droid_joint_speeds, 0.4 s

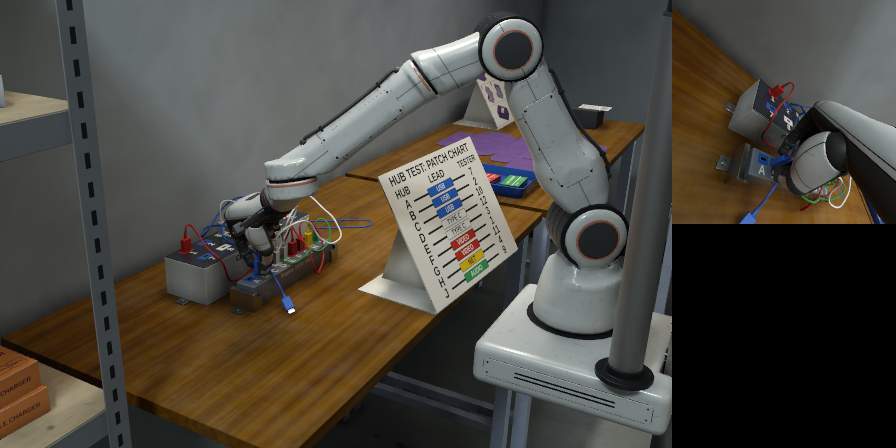R joints -33 22 106 -79 57 73, 649 190 954, 8 -29 -95, 95 -27 16, 6, tips 21 48 176, 22 88 178, 9 62 105, -14 58 92, -30 55 84. Torso joints 506. Base. Camera -199 1270 1560, 49 -80 -36, -85 -52 1

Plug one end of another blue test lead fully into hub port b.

[0.00, 0.01, 0.01, -0.02, 0.00, 0.02, 0.91, 0.001, -0.006, 0.003, 0.000, 0.000, 0.000, -0.001, 0.001, 0.001, 0.000, -0.003, 0.005, 0.000, 0.000, 0.000, -0.001, 0.000, 0.000, 0.000]
